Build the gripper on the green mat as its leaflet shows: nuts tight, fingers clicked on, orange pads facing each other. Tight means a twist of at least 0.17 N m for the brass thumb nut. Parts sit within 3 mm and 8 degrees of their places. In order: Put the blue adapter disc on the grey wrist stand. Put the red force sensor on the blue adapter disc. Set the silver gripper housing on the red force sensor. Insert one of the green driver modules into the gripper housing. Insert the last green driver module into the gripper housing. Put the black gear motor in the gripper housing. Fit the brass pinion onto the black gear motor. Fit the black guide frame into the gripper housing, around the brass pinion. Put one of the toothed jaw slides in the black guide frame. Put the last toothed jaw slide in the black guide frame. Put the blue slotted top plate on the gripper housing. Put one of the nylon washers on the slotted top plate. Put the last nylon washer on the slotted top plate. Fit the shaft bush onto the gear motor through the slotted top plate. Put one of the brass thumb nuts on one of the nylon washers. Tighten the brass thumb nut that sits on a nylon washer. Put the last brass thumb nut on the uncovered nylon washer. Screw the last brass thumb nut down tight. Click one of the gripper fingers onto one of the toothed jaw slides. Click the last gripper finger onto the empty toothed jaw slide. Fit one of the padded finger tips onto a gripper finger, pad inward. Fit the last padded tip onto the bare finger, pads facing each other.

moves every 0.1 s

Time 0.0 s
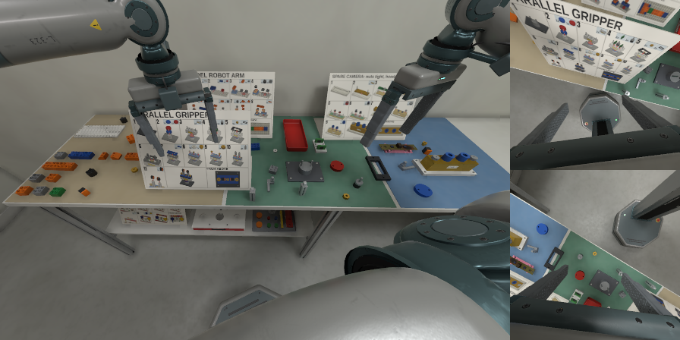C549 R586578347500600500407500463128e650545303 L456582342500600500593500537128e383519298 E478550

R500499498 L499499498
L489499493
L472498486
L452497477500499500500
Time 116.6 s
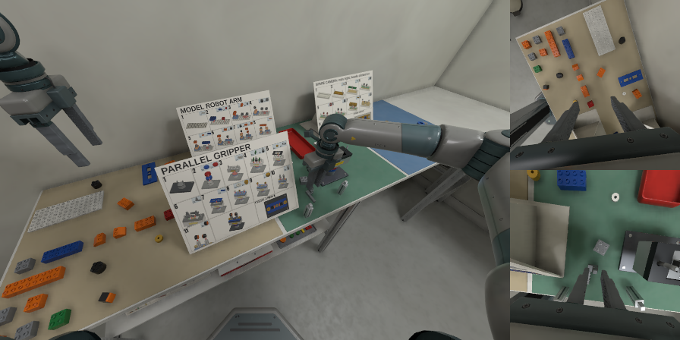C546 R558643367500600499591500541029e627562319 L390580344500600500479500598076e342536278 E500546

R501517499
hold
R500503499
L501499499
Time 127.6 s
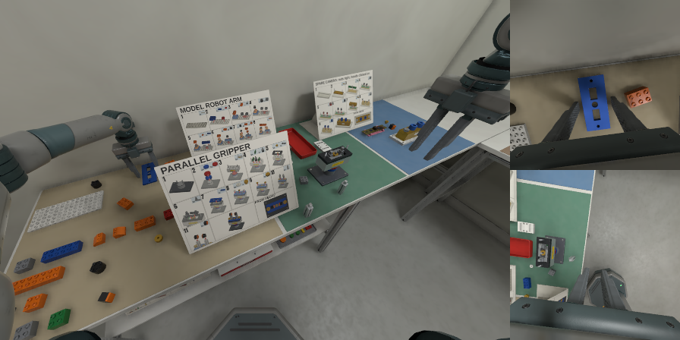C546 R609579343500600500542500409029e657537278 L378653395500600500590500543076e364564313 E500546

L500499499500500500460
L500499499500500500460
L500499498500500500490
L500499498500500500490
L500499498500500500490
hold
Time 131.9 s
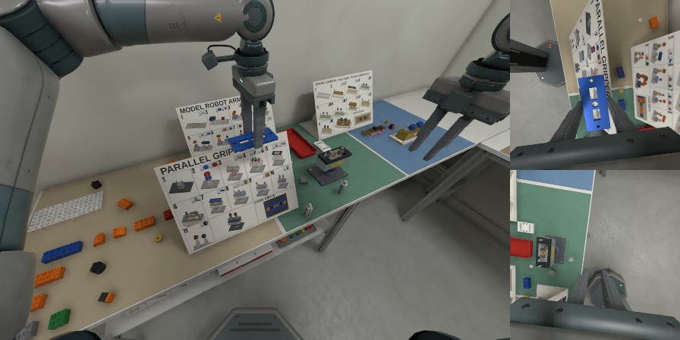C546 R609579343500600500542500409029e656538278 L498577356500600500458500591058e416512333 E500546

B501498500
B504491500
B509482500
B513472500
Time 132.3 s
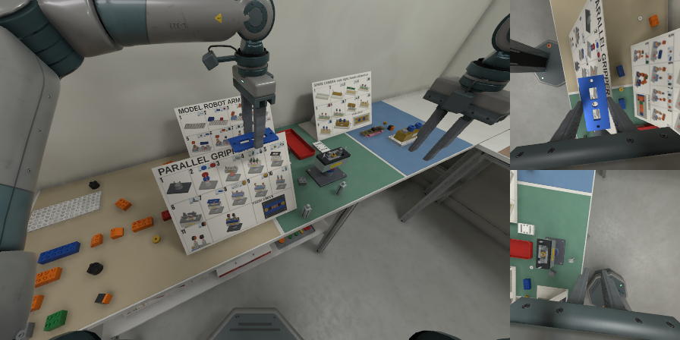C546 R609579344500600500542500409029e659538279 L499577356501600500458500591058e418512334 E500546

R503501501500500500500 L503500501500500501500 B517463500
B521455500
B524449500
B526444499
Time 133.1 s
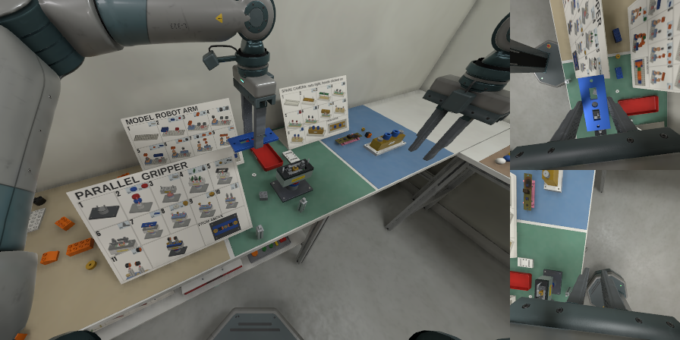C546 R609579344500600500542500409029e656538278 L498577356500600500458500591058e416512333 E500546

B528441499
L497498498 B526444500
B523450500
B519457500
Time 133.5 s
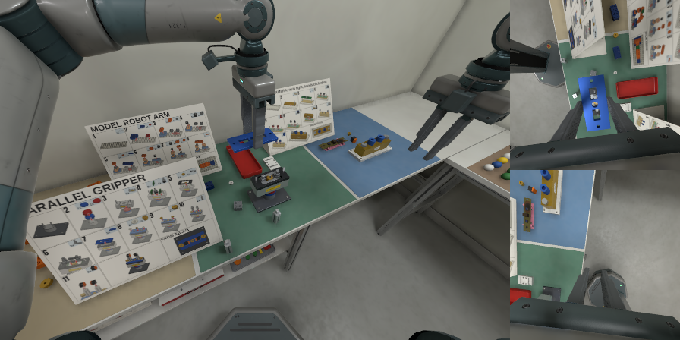C546 R608579343500600500542500409029e658537279 L498577356500600500458500591058e417512334 E500546

B516466499
R497498498 B512474500
B508484500
B503493500
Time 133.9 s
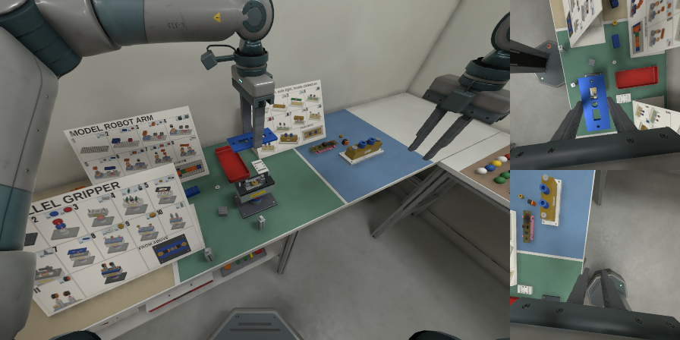C546 R608580343500600500542500409029e655537278 L497577356500600500458500591058e414512332 E500546

hold
hold
hold
hold
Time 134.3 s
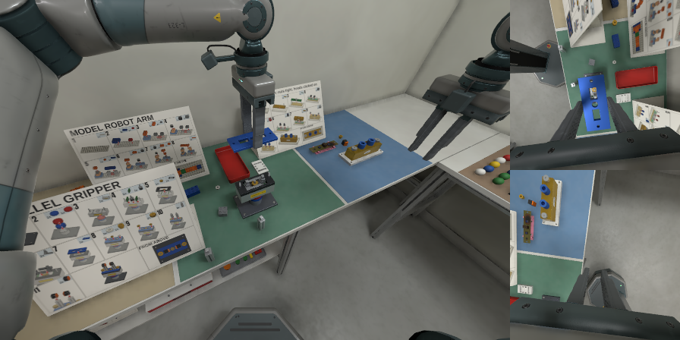C546 R609579344500600500542500409029e657537278 L498577356500600500458500591058e416512333 E500546

hold
hold
hold
hold
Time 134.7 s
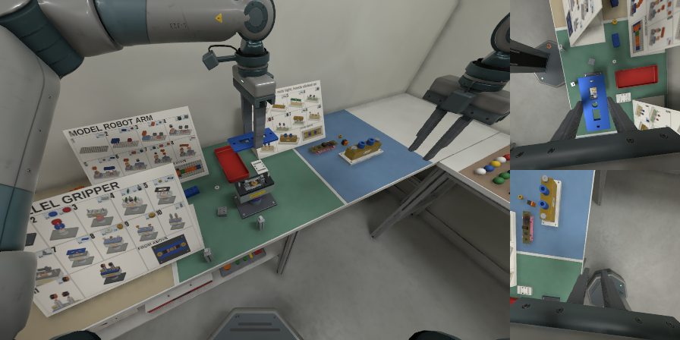C546 R609580344500600500542500409029e656538278 L498577356500600500458500591058e416512333 E500546

L499512498
L500528499
L500548499
L500561499
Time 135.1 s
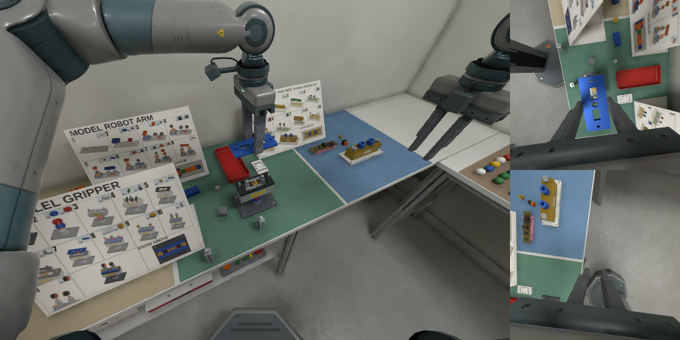C546 R609579344500600500542500409029e656538278 L498584356500600500458500591058e416516335 E500546

R499499499 L500566498500501500500
L500564498
L500555498
L500546498e502526507
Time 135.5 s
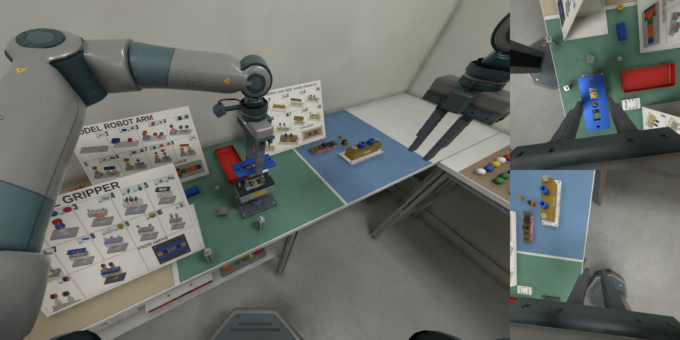C546 R609580344500600500542500409029e656538278 L499605356499600500458500591058e416527338 E500546

L499534498e502520505
L499524498e502513503
L499514498
hold
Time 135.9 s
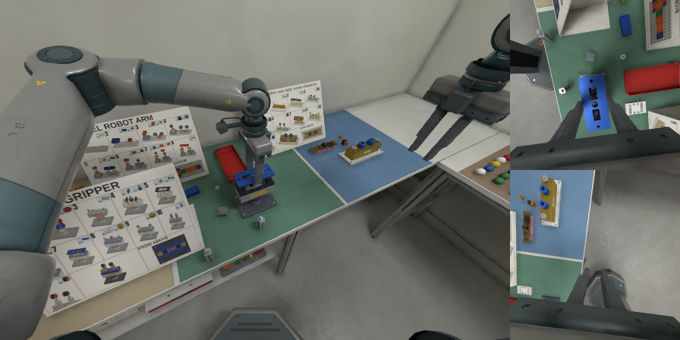C546 R609579343500600500542500409029e656538278 L499615356500600500458500591058e416532339 E500546

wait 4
L498499499
hold
L497499499
L498499499
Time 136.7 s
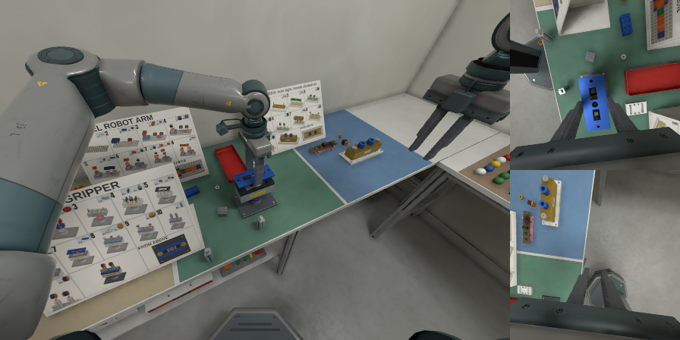C546 R609579344500600500542500409029e656537278 L498615356500600500458500591058e416532339 E500546

hold
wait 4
L500500499
L502501499
hold
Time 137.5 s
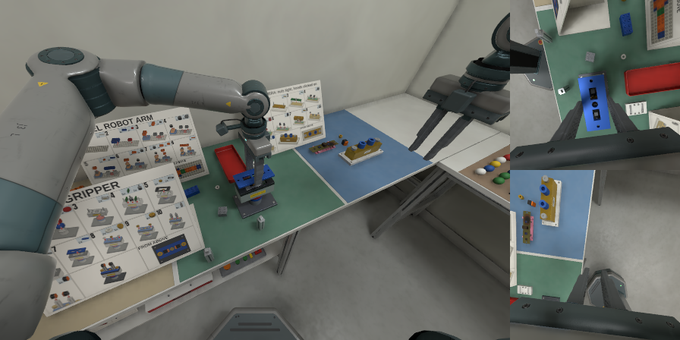C546 R609579344500600500542500409029e656537278 L498616356500600500458500591058e416533340 E500546

L501501499
L500502499500500499500
L499502499
L499503499
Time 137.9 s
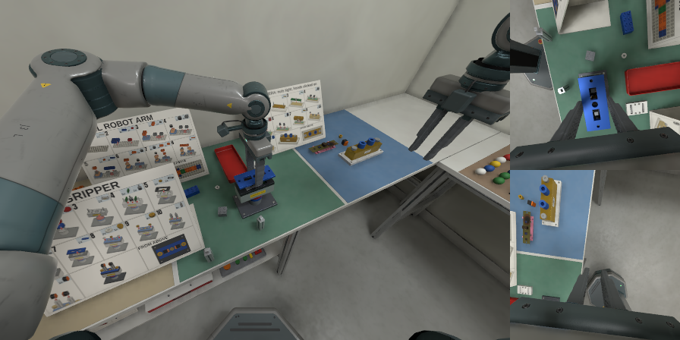C546 R609579344500600500542500409029e656537278 L499617356500600500458500591058e417533340 E500546

L499503499
hold
hold
hold
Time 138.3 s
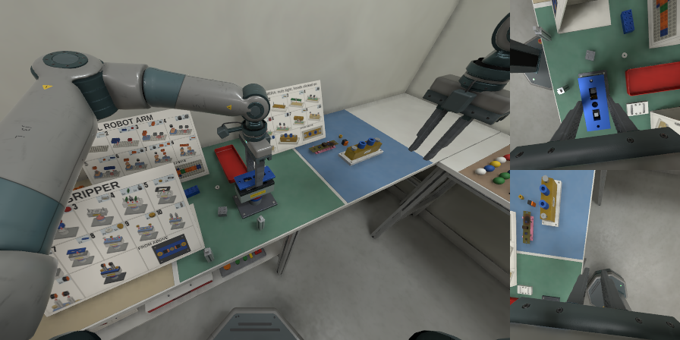C546 R609579344500600500542500409029e656537278 L499618356500600500458500591058e417534340 E500546

hold
L499505499
L499512499
L499516499
L499515499
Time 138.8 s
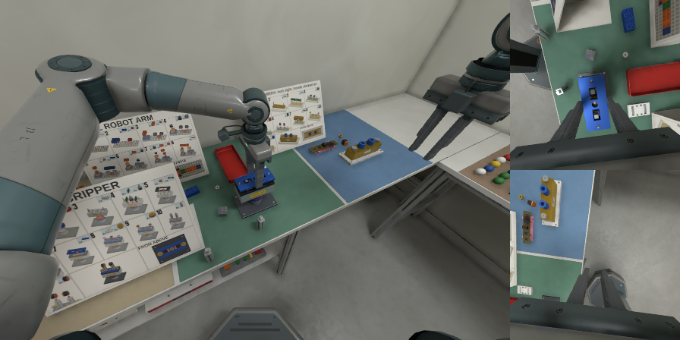C546 R609579344500600500542500409029e656537278 L499621356500600500458500591058e417536340 E500546

L499510499
hold
hold
hold
hold
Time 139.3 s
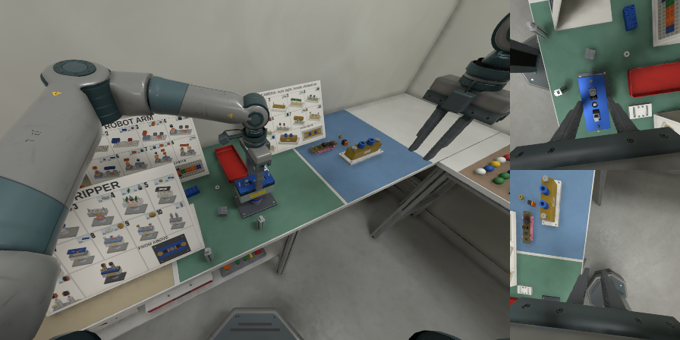C546 R609579344500600500542500409029e656538278 L499623356500600500458500591058e417538341 E500546

L499501499500500500518
hold
hold
hold
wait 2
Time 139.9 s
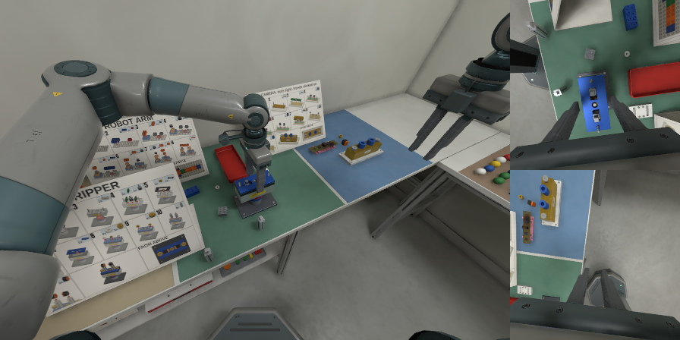C546 R609579344500600500542500409029e656537278 L499624356500600500458500591076e417538341 E500546

L498484499
L494468499500500500461
L481448498500499500500
L466439497500498500500
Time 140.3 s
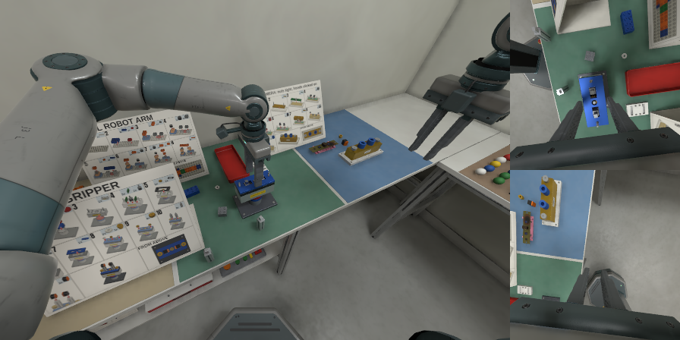C546 R609579343500600500542500409029e656537278 L497616356500600500458500591044e415533339 E500546

L446439496500497500500e450466477
L432446496500497500500e439471471
L423452496500496500500e434477466
L419456495e435483463
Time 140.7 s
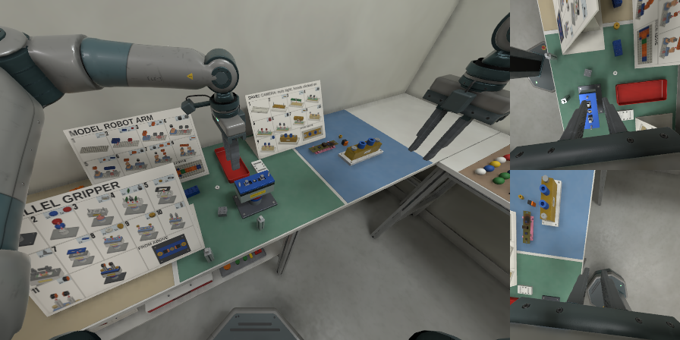C546 R609579344500600500542500409029e656538278 L479598356501600501455500589037e397523331 E500546

L418458495499496501500e435487459
L417460495499495501500e438491457
L415466495499490501500e440495454
L412473495500485501500
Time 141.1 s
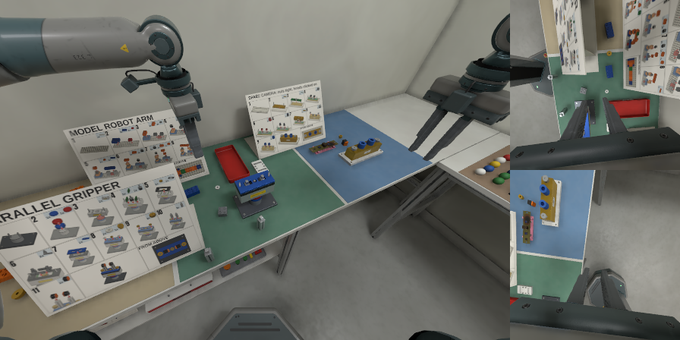C546 R609580344500600500542500409029e657538278 L453585355501600500450500587037e376520317 E500546

L409484495500478500500
L408495495500473500500
L408506495499469501500e451519450
L410516495499468501500e456522451
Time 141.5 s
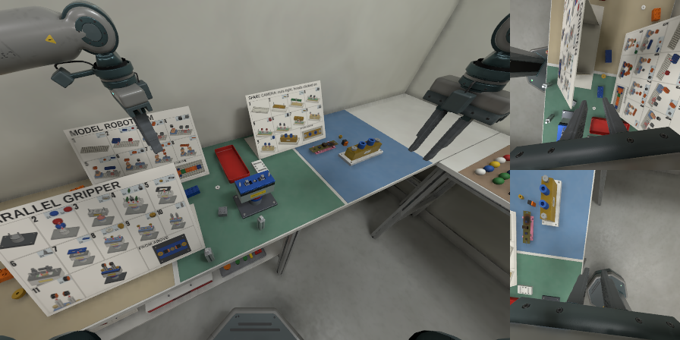C546 R609579344500600500542500409029e657538278 L425582354501600501429500571037e358524300 E500546

L412526495499469501500e461525453
L415533495500470501500
L416537495500470501500
L417538495500470501500
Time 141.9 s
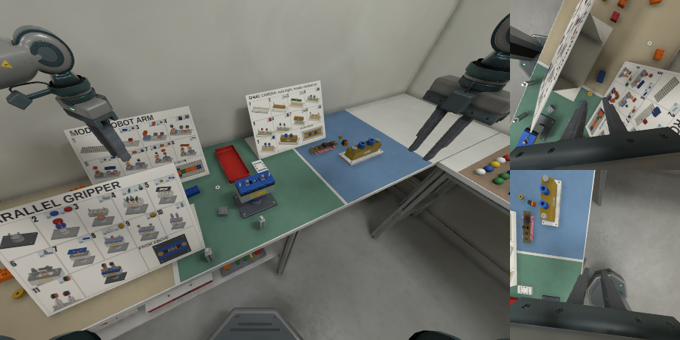C546 R609579344500600500542500409029e657538278 L401590353501600500411501546037e346533285 E500546

L416538495500470501500
L417538495500470501500
L417538495500470501500e485521467
L417538495500471501500e489516473
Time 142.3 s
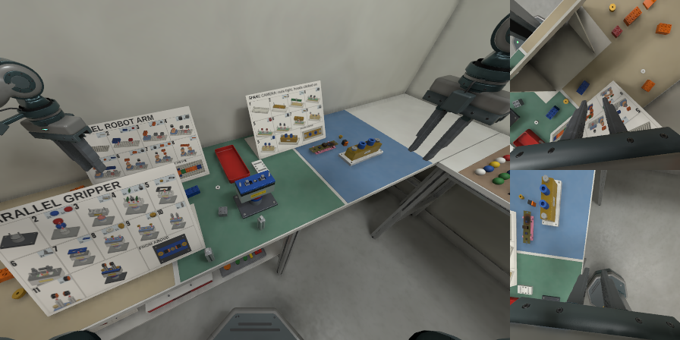C546 R609579344500600500542500409029e657538278 L374602352501600500401501515037e339541273 E500546

L417538495501471501500
L417538496501471501500
L418537496501471501500
L420536496500471501500
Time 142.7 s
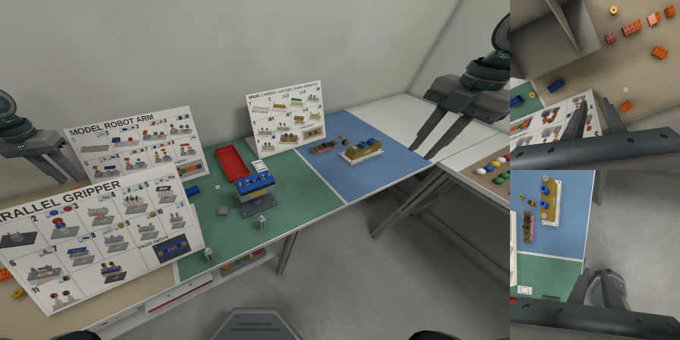C546 R609579344500600500542500409029e657537278 L348614351501600500402501482037e336546266 E500546

L427533496500474502500
L436529497500477502500
L449523497501482502500
L461516498501486501500
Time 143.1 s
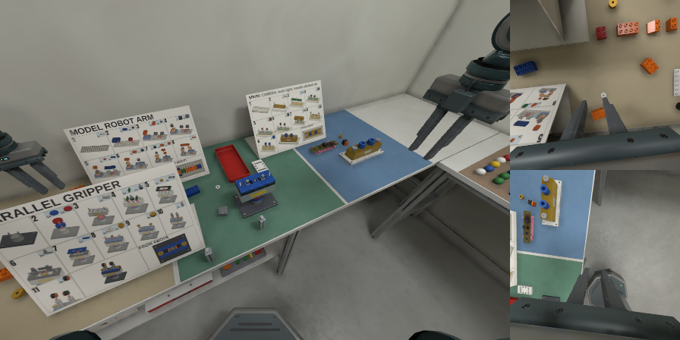C546 R609579344500600500542500409029e657537278 L323626350501600499412500453037e336549266 E500546

L476509499501491501500
L488504500
hold
hold
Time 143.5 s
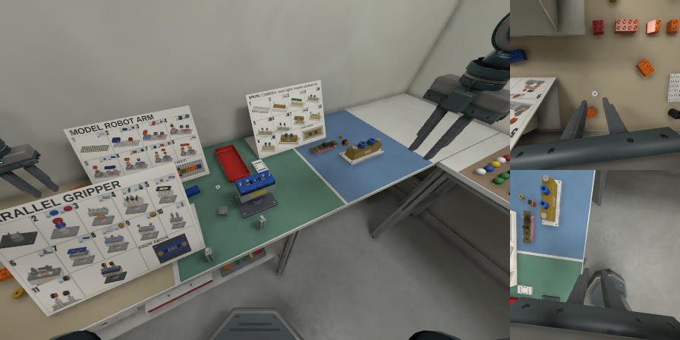C546 R609579344500600500542500409029e657537278 L317629350501600500416500446037e337550267 E500546

L500499500
hold
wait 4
L503498499
hold
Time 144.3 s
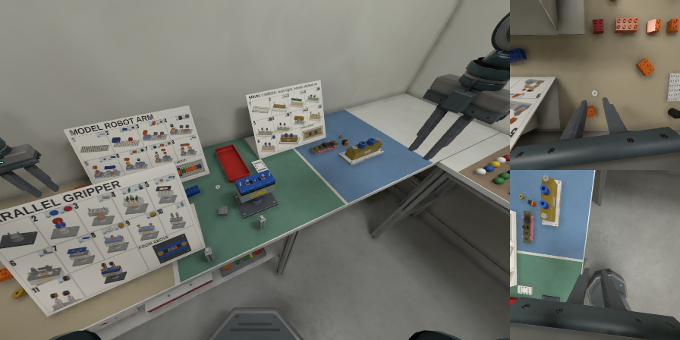C546 R609579344500600500542500409029e657537278 L317629350500600500416500446037e337550268 E500546

hold
hold
hold
L501511499e502498505
L501525499
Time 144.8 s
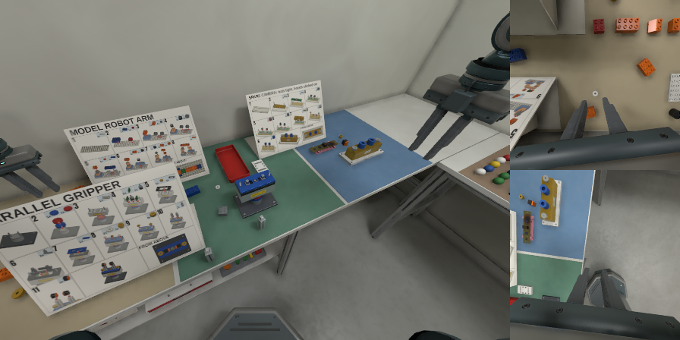C546 R609579344500600500542500409029e657538278 L317629350500600500416500446037e337550268 E500546

L501539499
L501547498
L501547498
L501542498
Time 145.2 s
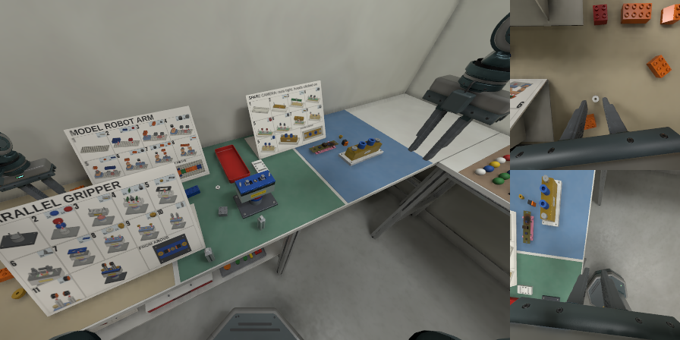C546 R609579344500600500542500409029e657538278 L318643350500600500416500446037e338552270 E500546

L501531498
L501522499
L500512499
L500506499
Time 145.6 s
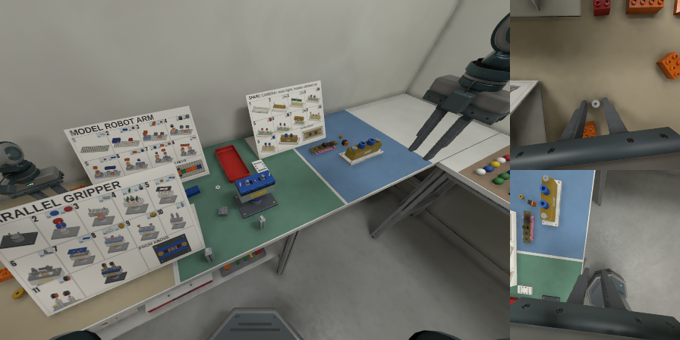C546 R609579344500600500542500409029e657538278 L318652350500600500416500446037e338555272 E500546

hold
hold
hold
L501498499500500500477
hold
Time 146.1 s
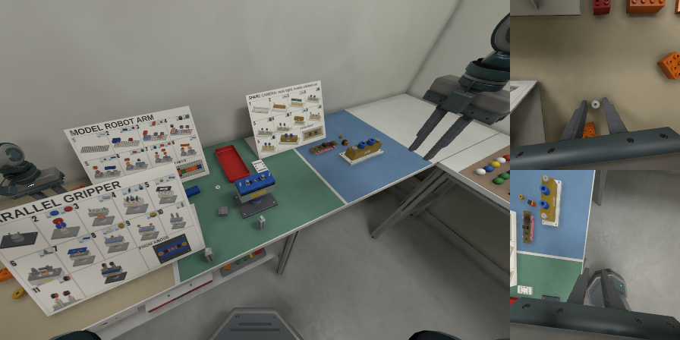C546 R609579344500600500542500409029e657538278 L318653350500600500416500446034e338555272 E500546

hold
hold
hold
L500499499
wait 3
L501483499
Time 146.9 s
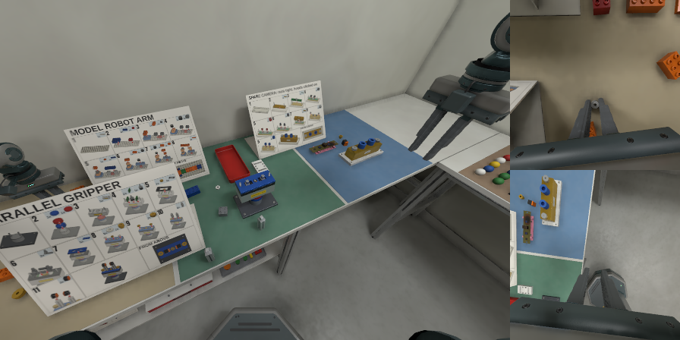C546 R609579344500600500542500409029e657538278 L317653350500600500416500446018e338555273 E500546

L501466499
L503442499
L508428499500501500500
L524424499500506500500
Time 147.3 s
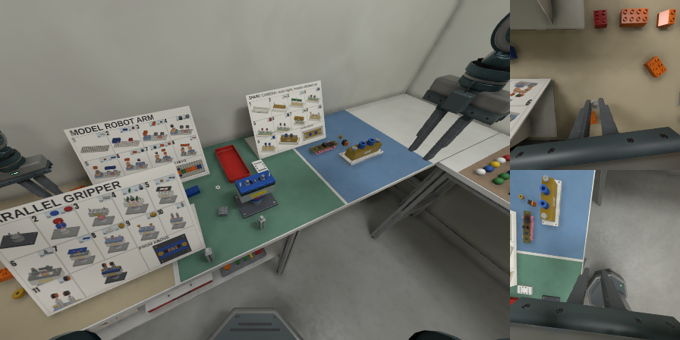C546 R609579344500600500542500409029e657538278 L318639350500600500415500447018e337552268 E500546

L542430499500512500500e497483489
L561442499499518500500e499485493
L573452499499521500500e500487498
L581460499499523500500e502489504
